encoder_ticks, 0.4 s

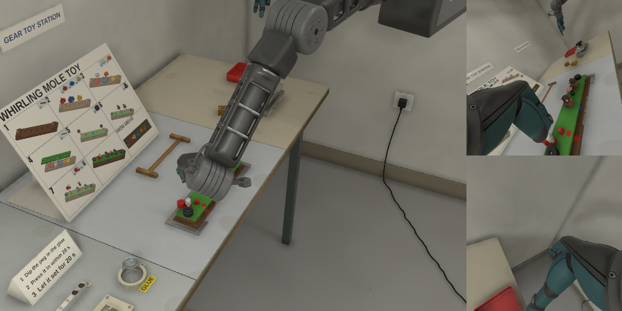R joints 81 17 -91 91 -125 87 -57, 560 25 200, -1 32 -95, 74 -64 -22, 72, tips 15 -12 123, 16 105 124, 6 44 75, -10 40 66. L joints 26 92 -117 48 48 84 32, 167 751 79, 32 -12 -94, -79 51 -34, 0, tips 27 -45 85, 17 -48 124, 6 -44 77, -10 -40 68. Torso joints 388. Base. Camera -514 1403 862, 52 -61 -59, -75 -66 1
2972,2237,1008,3087,620,3042,1405,72,15,-12,123,16,105,124,6,44,75,-10,40,66,2346,3093,718,2590,2592,3004,2416,0,27,-45,85,17,-48,124,6,-44,77,-10,-40,68,388,0,0,2048

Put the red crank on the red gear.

2972,2237,1008,3087,620,3042,1405,72,15,-12,123,16,106,124,6,44,75,-10,40,66,2347,3093,718,2590,2592,3004,2416,33,18,-6,124,14,-96,126,6,-43,75,-10,-40,66,388,0,0,2048
